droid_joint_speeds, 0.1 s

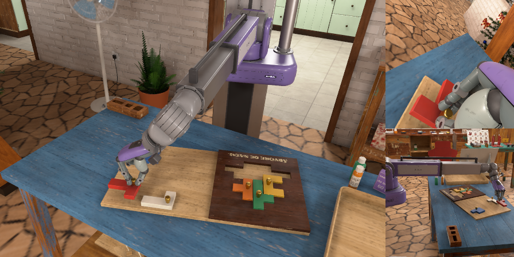R joints 13 86 264 -37 -83 87, 778 -280 74, 0 0 -100, -11 -99 0, 7, tips 16 34 122, 23 54 121, 7 57 124, -8 29 71, -16 30 62. Torso joints 624. Camera 1398 -34 661, -83 -11 -54, -15 99 3

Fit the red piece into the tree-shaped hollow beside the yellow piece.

[-0.01, 0.04, -0.007, 0.00, -0.04, -0.02, 1.00, 0.000, 0.000, 0.000, 0.000, 0.000, 0.000, 0.000, 0.000, 0.000, 0.000, 0.000, 0.000, -0.005, 0.010, -0.012, 0.000]
